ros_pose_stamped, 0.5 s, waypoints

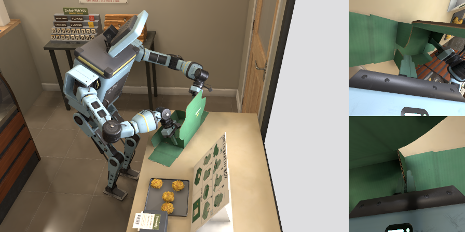R 580 -147 35, 36 -1 -93, -4 -100 -1, 2. L 573 125 120, -5 -64 -77, -6 -77 64, 0. Base. Camera 1144 -1343 1259, -34 71 -61, 91 41 -2
right_pose: {position: {x: 0.5803, y: -0.1467, z: 0.0354}, orientation: {x: 0.983, y: -0.019, z: 0.185, w: 0.001}}
right_gripper: {position: 0.0023}
left_pose: {position: {x: 0.5728, y: 0.1254, z: 0.1200}, orientation: {x: 0.940, y: -0.040, z: -0.014, w: 0.338}}
left_gripper: {position: 0.0000}
base: {forward: 0.0000, left: 0.0000, turn_left: 0.000}

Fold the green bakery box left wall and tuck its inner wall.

right_pose: {position: {x: 0.5807, y: -0.1501, z: 0.0275}, orientation: {x: 0.984, y: -0.025, z: 0.174, w: -0.033}}
right_gripper: {position: 0.0000}
left_pose: {position: {x: 0.5828, y: 0.2715, z: 0.0764}, orientation: {x: 0.925, y: -0.040, z: -0.017, w: 0.376}}
left_gripper: {position: 0.0003}
base: {forward: 0.0000, left: 0.0001, turn_left: 0.000}
